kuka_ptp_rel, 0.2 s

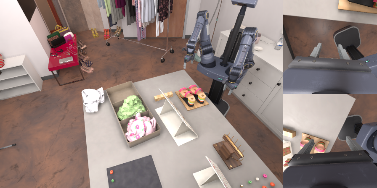R joints -46 5 -44 121 -20 58 108, 340 -240 223, 0 0 -100, -100 9 0, 110. L joints -51 35 -60 114 14 46 -42, 402 199 157, 0 0 -100, -50 -87 0, 55. Torso joints 557. Base. Camera 1646 380 1241, -49 -50 -71, -67 74 -7

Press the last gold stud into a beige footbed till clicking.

END
